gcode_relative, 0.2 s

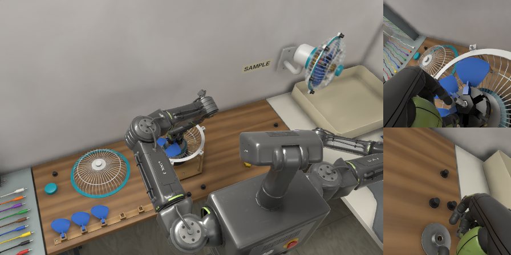R 357 -458 27, 0 0 -100, 92 -40 0, 22, tips 16 21 107, 17 73 107, 6 44 74, -10 40 66, -22 39 60. L 507 56 165, 0 3 -100, -45 -89 -3, 6, tips 15 -33 124, 16 -63 125, 7 -45 63, -10 -43 56, -22 -42 51. Base. Camera -281 403 1222, 58 -31 -76, -41 -91 6

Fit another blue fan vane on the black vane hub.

T1 G91 G1 X0.1 Y-0.4 Z-0.3 A0.0 B0.0 C0.0 S22.6
T2 G91 G1 X-6.3 Y14.2 Z13.4 A0.0 B0.0 C0.0 S7.2
T2 M100 (index) -1.0 -0.6 0.0
T2 M100 (middle) 0.0 0.0 4.2
T2 M100 (ring) 0.0 0.2 2.3
T2 M100 (little) -0.1 0.2 2.1
